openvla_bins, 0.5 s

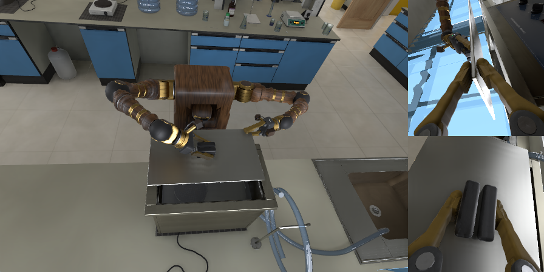R 14 54 781, 74 35 57, 9 79 -60, 43. L 187 -17 891, -92 24 -30, -10 61 79, 5. Camera 1080, 10 -61 -79

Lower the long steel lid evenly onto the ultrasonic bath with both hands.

136 142 143 129 129 129 85 135 144 143 128 128 128 0
